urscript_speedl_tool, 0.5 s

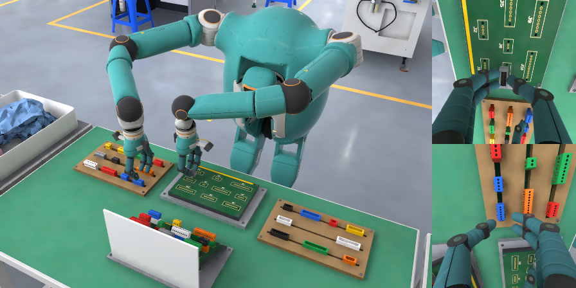R -227 817 980, 2 100 4, 45 -5 89, 26, tips 0 -22 145, 12 21 147, -12 21 147. L -72 810 985, 3 100 6, -45 7 -89, 10, tips 0 13 145, 12 -14 146, -12 -14 146. Base. Camera 880, 1 58 81, 100 -2 0

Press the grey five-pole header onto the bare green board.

speedl(in_tool([0.000, 0.000, 0.000, 0.00, 0.00, 0.00]), a=5) # right
rq_move(202) # right
set_thumb([0.000, 0.000, 0.000]) # right
set_index([0.000, 0.000, 0.000]) # right
set_middle([0.000, 0.000, 0.000]) # right
speedl(in_tool([-0.001, 0.001, 0.007, 0.00, 0.00, 0.00]), a=5) # left
rq_move(255) # left
set_thumb([0.000, 0.000, 0.000]) # left
set_index([0.000, 0.000, 0.000]) # left
set_middle([0.000, 0.000, 0.000]) # left
set_base([0.000, 0.000, 0.000])
